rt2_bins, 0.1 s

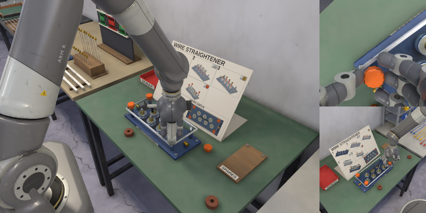R 503 157 91, 0 0 -100, 51 86 0, 27, tips 0 -24 176, 30 15 176, 0 26 179, -30 15 176. Base. Camera 161 -420 725, 37 71 -60, 88 -48 -4

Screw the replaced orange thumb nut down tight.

0 128 128 128 128 128 85 236 128 128 128 128 128 128 128 128 128 128 128 128 128 128 128
